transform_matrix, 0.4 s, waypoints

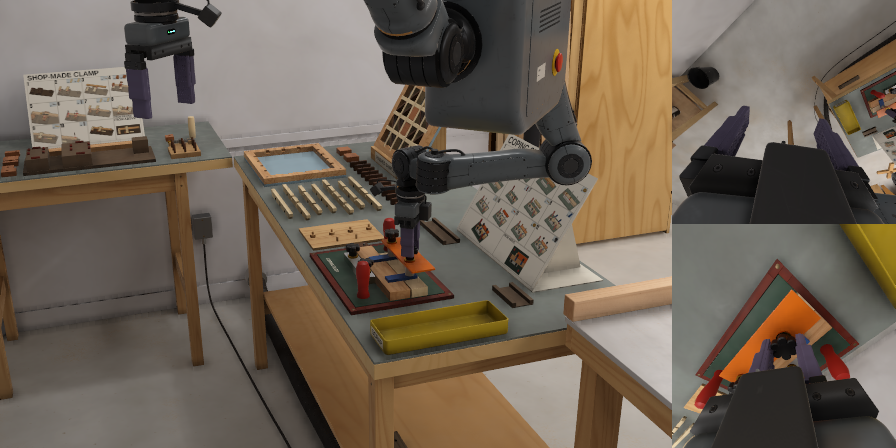R 256 -216 109, 0 0 -100, -12 99 0, 34. L 371 466 593, 0 0 -100, 0 -100 0, 94. Base. Camera -459 1457 883, 45 -82 -36, -88 -47 -2
right matrix: -0.993 -0.121 0.000 0.256 -0.121 0.993 0.001 -0.216 0.000 0.001 -1.000 0.109; gripper: 0.034
left matrix: 1.000 0.000 0.000 0.371 0.000 -1.000 0.000 0.466 0.000 0.000 -1.000 0.593; gripper: 0.094
base: 0.000 0.000 0.000

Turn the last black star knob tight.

right matrix: -0.971 0.238 0.001 0.257 0.238 0.971 0.001 -0.216 -0.001 0.001 -1.000 0.110; gripper: 0.045
left matrix: 1.000 0.001 0.000 0.371 0.001 -1.000 0.000 0.466 0.000 0.000 -1.000 0.593
